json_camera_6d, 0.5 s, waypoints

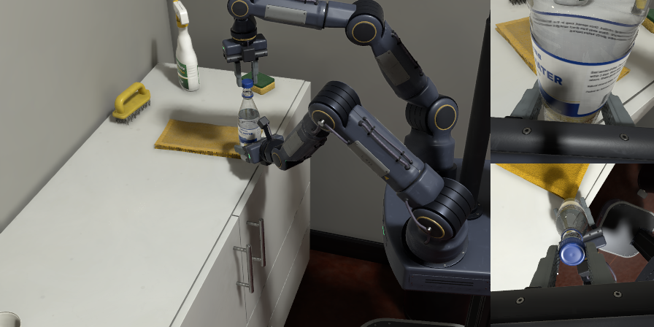R 4 -227 1831, 6 81 59, 96 -20 18, 33. L 9 -55 1972, -47 -14 87, 85 -35 40, 62. Camera 1192, -5 -80 -60
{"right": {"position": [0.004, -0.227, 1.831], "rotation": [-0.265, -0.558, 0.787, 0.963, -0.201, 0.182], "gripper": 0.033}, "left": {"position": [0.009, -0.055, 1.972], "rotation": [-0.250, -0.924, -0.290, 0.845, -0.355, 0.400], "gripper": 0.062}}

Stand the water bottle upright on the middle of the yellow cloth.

{"right": {"position": [0.005, -0.209, 1.845], "rotation": [-0.210, -0.568, 0.796, 0.976, -0.169, 0.137], "gripper": 0.027}, "left": {"position": [0.009, -0.056, 1.971], "rotation": [-0.250, -0.924, -0.291, 0.845, -0.354, 0.400], "gripper": 0.058}}
